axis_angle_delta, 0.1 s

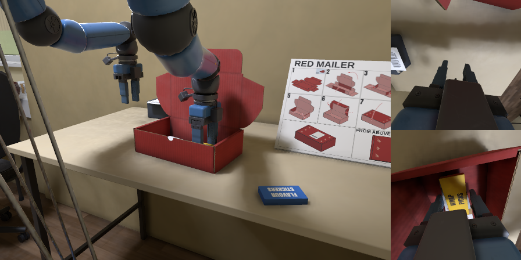R 519 -58 36, 0 -1 -100, -100 0 0, 65. L 572 291 125, 0 0 -100, -100 0 0, 40. Base. Camera -130 -459 325, 79 53 -30, 56 -83 0

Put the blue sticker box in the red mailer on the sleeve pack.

right position: -0.1 -0.4 4.3; rotation: 0.14 -0.36 0.92 0.3; gripper: 7.7
left position: 0.0 0.0 0.0
base: 0.0 0.0 0.0
